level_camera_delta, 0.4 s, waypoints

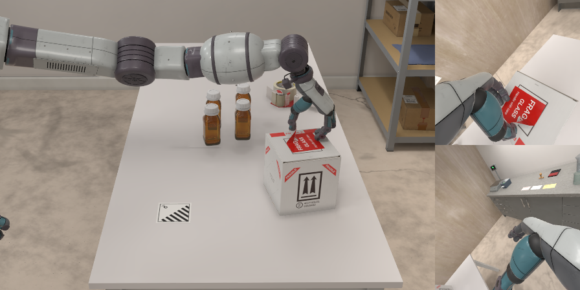R -378 540 791, 60 53 60, 52 31 -80, 119, tips 21 -14 152, 30 130 154, 6 130 155. L 263 834 1559, -24 95 21, -96 -27 13, 57, tips 21 -18 153, 30 -96 154, 5 -96 154. Camera 1051, 0 49 87, 100 0 0

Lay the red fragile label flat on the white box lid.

R500500500t500500500 L500503500500500501511t498511502i500499501m500500500
